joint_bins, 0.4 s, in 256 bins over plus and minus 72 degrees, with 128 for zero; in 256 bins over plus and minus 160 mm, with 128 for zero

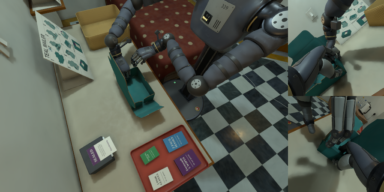R joints 56 42 -74 80 101 -60 -67, 520 -161 832, 0 0 -100, -3 100 0, 7, tips 16 42 122, 20 64 125, 4 64 124, -13 62 120, -27 63 110. L joints 51 -1 -95 103 -8 -91 86, 430 -163 899, 36 -10 -93, -90 24 -38, 43, tips 15 -17 124, 21 -76 125, 4 -76 125, -13 -77 122, -27 -79 109. Torso joints 736. Camera 714 338 1513, -27 -39 -88, -85 52 3

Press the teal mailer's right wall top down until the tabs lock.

128 128 128 128 128 128 128 0 128 128 128 128 128 128 128 128 128 128 128 128 128 128 128 128 133 126 128 127 137 127 116 128 128 128 128 128 128 128 128 128 128 128 128 128 128 128 128
